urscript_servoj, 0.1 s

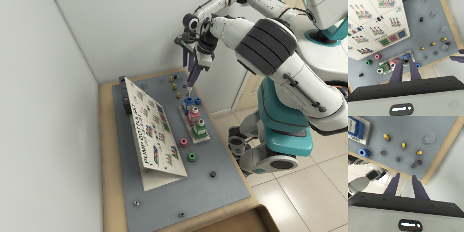R joints 109 38 -122 87 107 -72 -3, 520 -239 117, 0 1 -100, 71 -71 0, 43. L joints 127 8 -116 97 111 -71 94, 465 17 232, 25 7 -97, 26 -96 0, 21. Torso joints 366. Base. Camera 400 592 754, 15 -57 -81, -97 -23 -1
servoj([1.9014, 0.6637, -2.1231, 1.5177, 1.8673, -1.2491, -0.0525]) # right
rq_move(169) # right
servoj([2.2197, 0.1458, -2.0219, 1.6862, 1.9338, -1.2358, 1.6346]) # left
rq_move(214) # left
set_torso([0.366])
set_base([0.000, 0.000, 0.0000])

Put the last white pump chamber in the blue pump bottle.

servoj([2.2113, 0.1433, -2.0276, 1.6941, 1.9230, -1.2254, 1.6460]) # left
rq_move(223) # left
